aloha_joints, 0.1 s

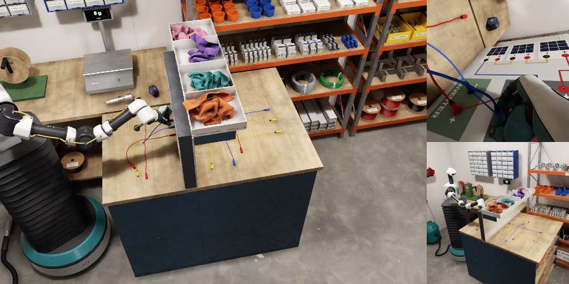R joints 54 27 60 48 -74 -90, 689 -425 202, 57 -27 -78, 43 90 0, 3, tips 17 34 107, 18 58 108, 6 46 62, -10 44 56, -22 42 51. Torso joints 408. Base. Camera -52 -1787 1691, 41 54 -73, 78 -62 -3
[0.944, 0.472, 1.048, 0.840, -1.287, -1.568, 0.03, 0.017, 0.034, 0.107, 0.018, 0.058, 0.108, 0.006, 0.046, 0.062, -0.010, 0.044, 0.056, -0.022, 0.042, 0.051, 0.408, 0.000, 0.000, 0.000]

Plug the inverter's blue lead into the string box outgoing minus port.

[0.752, 0.494, 1.288, 0.844, -1.110, -1.579, 0.10, 0.018, 0.028, 0.107, 0.018, 0.065, 0.108, 0.006, 0.045, 0.064, -0.010, 0.043, 0.057, -0.022, 0.042, 0.051, 0.408, 0.000, 0.000, 0.000]
